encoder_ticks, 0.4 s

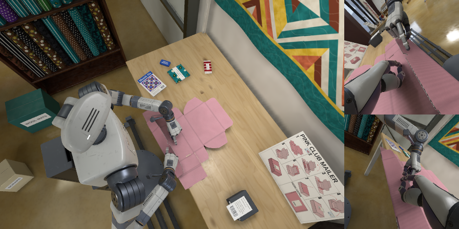R joints -33 25 -14 130 46 -49 -45, 273 -93 832, 13 21 -97, 51 82 25, 0, tips 33 78 95, 32 111 121, 5 41 64, -10 38 59, -22 37 54. L joints 8 26 -38 108 55 -69 -49, 365 42 807, 0 -5 -100, -5 100 -5, 0, tips 33 -78 94, 28 -111 121, 6 -41 64, -10 -38 59, -22 -37 55. Torso joints 779. Base. Camera 217 -314 2021, 15 37 -92, 90 -43 -2
1674,2331,1892,3524,2568,1485,1541,0,33,78,95,32,111,121,5,41,64,-10,38,59,-22,37,54,2144,2344,1614,3271,2674,1259,1491,0,33,-78,94,28,-111,121,6,-41,64,-10,-38,59,-22,-37,55,779,0,0,2048

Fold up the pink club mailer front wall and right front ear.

1678,2326,1893,3519,2558,1479,1549,0,33,79,95,24,108,122,5,41,64,-10,38,59,-22,38,54,2151,2340,1598,3261,2646,1244,1499,0,33,-78,94,30,-95,125,6,-41,64,-10,-38,59,-22,-38,55,779,0,0,2048
